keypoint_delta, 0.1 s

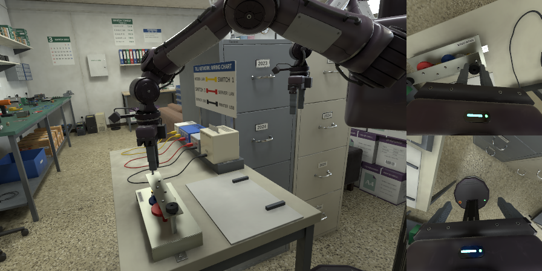R 349 157 862, 0 100 0, 57 0 82, 110. L -155 250 609, 1 100 0, -1 0 100, 24. Base. Camera 372, -2 27 96, 100 5 0

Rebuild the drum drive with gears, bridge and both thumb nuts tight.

R501500499499499501499500501 L494500503496501477501501525 B500500500
